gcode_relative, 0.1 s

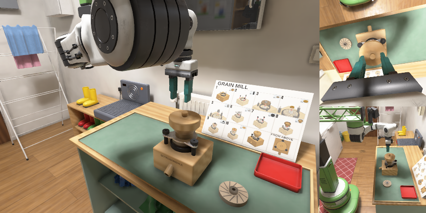R 642 100 314, 0 0 -100, 0 100 0, 44. Camera 149 -194 516, 73 57 -38, 61 -79 -3

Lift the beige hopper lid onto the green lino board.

G91 G1 X2.1 Y-0.4 Z-4.2
